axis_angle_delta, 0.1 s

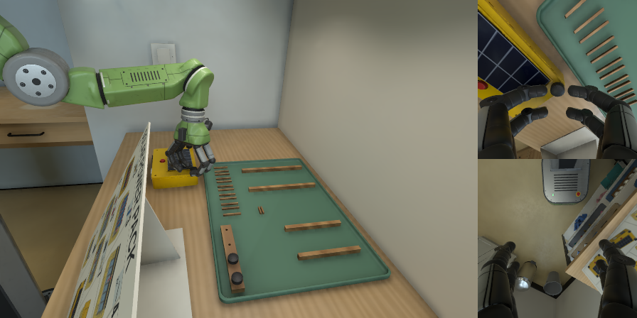R 378 -91 1058, 0 0 -100, 0 100 0, 126, tips 18 -74 147, 18 74 147, -18 74 147, -18 -74 147. L 243 539 848, 5 -15 -99, 96 26 0, 27, tips 19 22 131, 18 -22 130, -18 -21 131, -18 21 131. Base. Camera 743 175 1237, -58 65 -49, 73 68 5

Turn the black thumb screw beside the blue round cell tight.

right position: 0.0 0.0 0.0; rotation: -0.95 0.32 0.04 0.1; ring: 0.0 0.0 0.0
left position: 0.8 0.4 0.0; rotation: 0.00 0.00 1.00 28.3; gripper: 2.7; thumb: 0.0 0.0 0.0; index: 0.0 0.0 0.0; middle: 0.0 0.0 -0.1; ring: 0.0 0.0 -0.1
base: 0.0 0.0 0.0
